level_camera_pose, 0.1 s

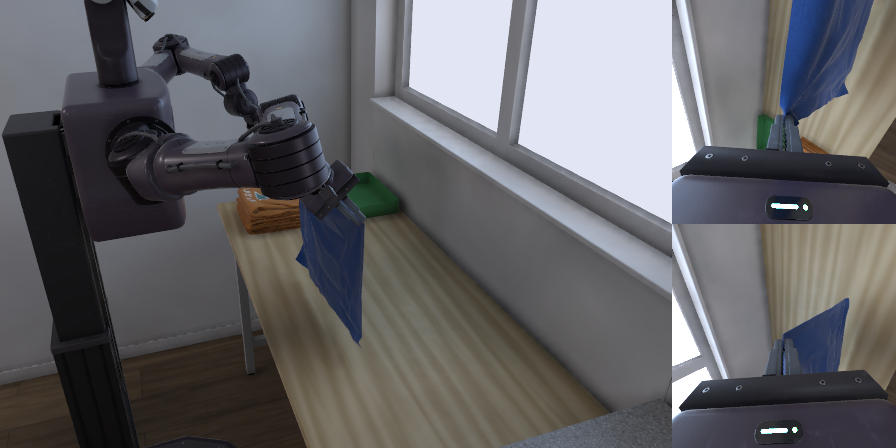R 38 531 1073, 59 77 25, -71 64 -29, 2. L -111 531 1434, 59 77 24, -71 64 -30, 2. Base. Camera 892, -1 45 89, 100 1 0
R510633518559577525429564471002 L472633608559577524429564470002 B500500500

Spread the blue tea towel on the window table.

R510633518559576525429565471001 L472633608560577524429564470001
